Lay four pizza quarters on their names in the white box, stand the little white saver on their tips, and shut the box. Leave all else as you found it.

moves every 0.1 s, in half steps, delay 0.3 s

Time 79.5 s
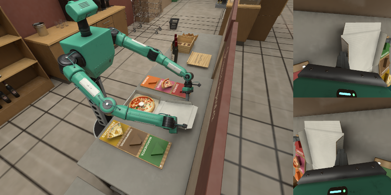C545 R542725398541583538493544411000e430658397 L575723459494583444432456442000e507658547

R446414540534496523500 L437412521498504541500
R436418546533496521500 L426418526500502540500
R429424549528498520500 L419424530499502534500
R430438547513498504500 L421438531495502512500
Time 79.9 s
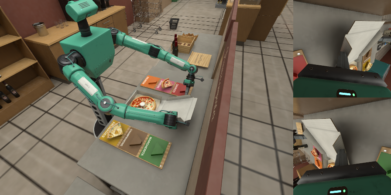C545 R537707401530578555488560421000e430652393 L569705461473578444443439444000e510651549

R432452543499498485500 L425452529488502490500
R433460541490498476500 L428460530485502479500
R438468538485498465500 L433468527481502467500
R442478536480498456500 L438478524477502458500e474526600
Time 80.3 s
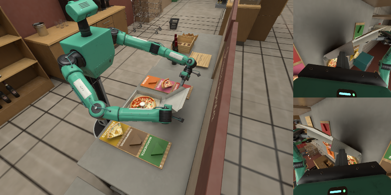C545 R523692409521571568481571432000e418652383 L555691467457571443456429445000e512652565

R431488541478498453500 L428486530473502455500
R419492548478500453500 L415490536473502455500
R412500551477500454500 L407498542475500454500
R413510553477498455500 L407508542476500456500
